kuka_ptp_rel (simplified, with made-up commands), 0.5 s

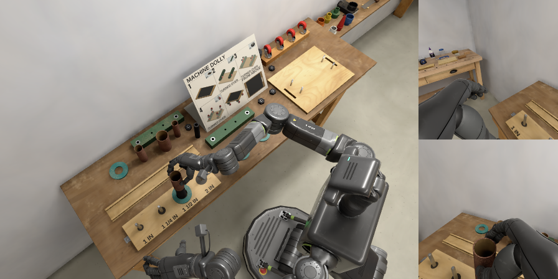R joints 97 3 -73 86 -140 77 -76, 576 161 226, 26 55 -79, 96 -22 16, 38, tips 15 18 124, 24 72 125, 7 70 125, -10 43 56, -22 42 51. L joints 78 71 -24 125 -125 110 -88, 447 394 312, 54 -18 -82, -53 -83 -17, 96, tips 15 12 123, 21 -106 124, 4 -106 125, -13 -107 122, -28 -104 102. Torso joints 230. Base. Camera 270 392 1200, 26 -39 -89, -86 -51 -3

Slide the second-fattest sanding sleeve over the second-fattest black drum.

R: PTP_REL {A1 -4.59, A2 1.08, A3 -3.68, A4 2.00, A5 -4.77, A6 -2.75, A7 3.28}
R: GRIP(23.3)
